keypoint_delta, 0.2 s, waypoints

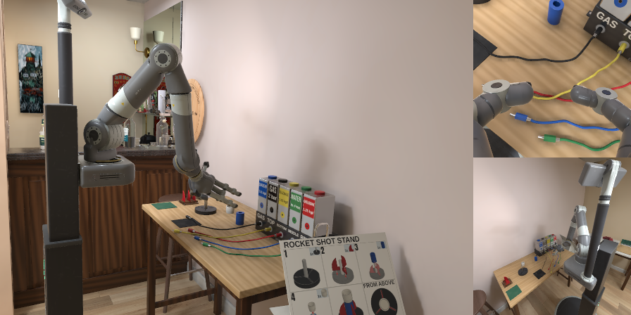R -87 430 1585, 36 70 61, 90 -8 -42, 40, tips 0 -33 158, 30 123 158, 0 30 160, -30 124 157. Base. Camera 622, 1 15 99, 100 -5 0

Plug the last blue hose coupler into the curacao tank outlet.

R502501502499500499499500499t500500500i500502498m500500500r500500500 B487500497
